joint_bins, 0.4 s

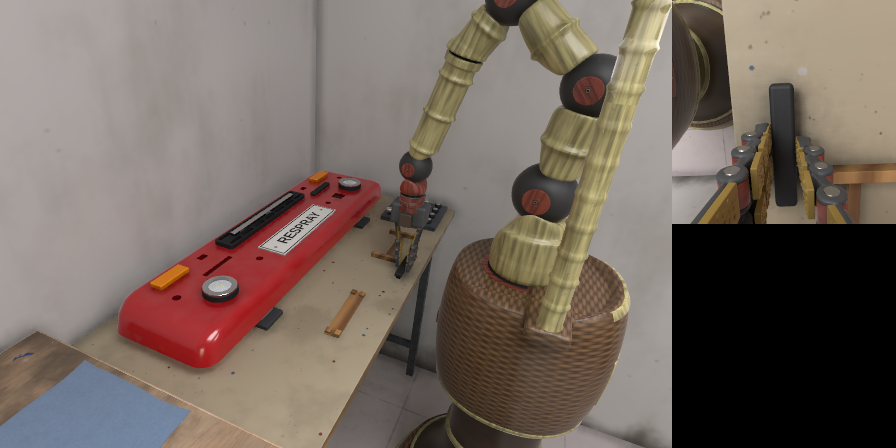R joints 13 -9 49 123 0 18 -103, 328 -66 830, 0 0 -100, 100 1 0, 19. Torso joints 192. Base. Camera 69 958 1471, 37 -81 -46, -90 -43 3

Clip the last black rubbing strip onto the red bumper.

126 123 122 131 128 136 130 1 128 128 128 128
